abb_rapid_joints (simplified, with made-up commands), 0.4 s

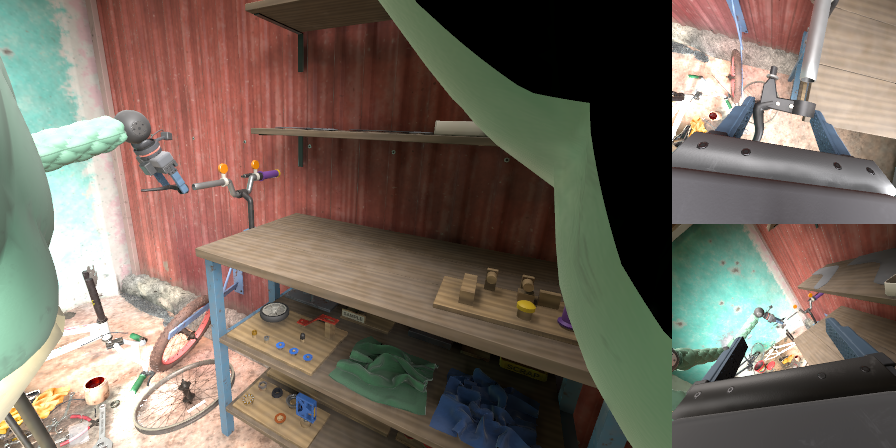R joints 37 20 -13 110 -79 73 -18, 740 -53 1305, 3 100 -7, 94 -5 -33, 110. L joints -22 50 34 110 53 -77 7, 566 766 985, 49 10 -87, 20 -98 0, 78. Torso joints 811. Base. Camera 153 -271 1183, 72 63 -29, 66 -75 3
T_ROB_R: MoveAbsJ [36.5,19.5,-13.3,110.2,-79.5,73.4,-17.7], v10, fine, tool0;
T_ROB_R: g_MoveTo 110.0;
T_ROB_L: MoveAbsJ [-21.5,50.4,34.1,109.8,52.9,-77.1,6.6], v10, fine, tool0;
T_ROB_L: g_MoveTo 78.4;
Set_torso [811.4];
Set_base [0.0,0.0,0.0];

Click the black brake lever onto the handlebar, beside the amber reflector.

T_ROB_L: MoveAbsJ [-18.8,51.5,31.6,107.4,53.1,-76.1,6.6], v60, fine, tool0;
T_ROB_L: g_MoveTo 68.5;
Set_base [0.0,-0.1,0.0];
